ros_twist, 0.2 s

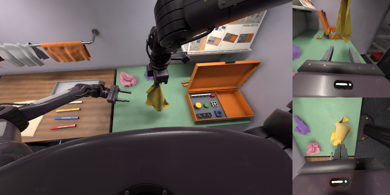R 381 -79 336, 0 0 -100, -100 -6 0, 2. L 429 77 161, -20 -97 -12, -98 20 0, 50. Base. Head -6 62. Camera 120 -5 709, 47 -5 -88, -10 -99 0

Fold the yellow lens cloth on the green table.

right_twist: {linear: {x: -0.001, y: -0.005, z: -0.007}, angular: {x: 0.00, y: 0.01, z: 0.66}}
right_gripper: {position: 0.000}
left_twist: {linear: {x: 0.016, y: -0.017, z: 0.010}, angular: {x: -0.01, y: 0.01, z: -0.05}}
left_gripper: {position: 0.050}
cmd_vel: {linear: {x: 0.000, y: 0.000}, angular: {z: 0.00}}
head: {pan: 0.00, tilt: 0.00}
